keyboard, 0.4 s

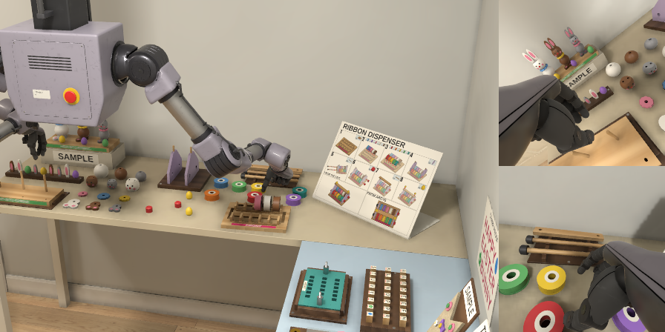R 75 997 2108, -35 91 22, 55 1 83, 42, tips 15 7 124, 24 85 126, 5 44 74, -11 40 66, -27 37 59. L -758 874 2105, 0 100 0, -21 0 -98, 20, tips 15 -30 125, 22 -65 126, 5 -64 125, -11 -40 67, -27 -37 59. Base. Camera 1849, 0 40 92, 100 0 0

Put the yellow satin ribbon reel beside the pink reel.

R> a16 r1 w20 i1 e15 j2
